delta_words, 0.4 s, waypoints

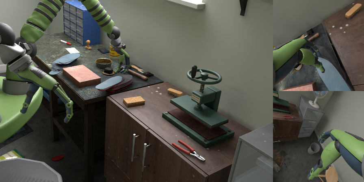R -238 490 812, 0 100 0, 98 0 -17, 118, tips 15 -28 141, 23 110 144, 6 110 144. L -54 746 1783, -19 97 -17, -69 -25 -67, 44, tips 15 -16 148, 23 -81 143, 6 -69 143. Camera 849, 3 44 90, 100 -7 0

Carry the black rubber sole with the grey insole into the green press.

R right 0 tipaway 0 L left 15 up 6 near 56 tipnear 7 cw 31 tipleft 14 close 6t500501499i500512500m500502500
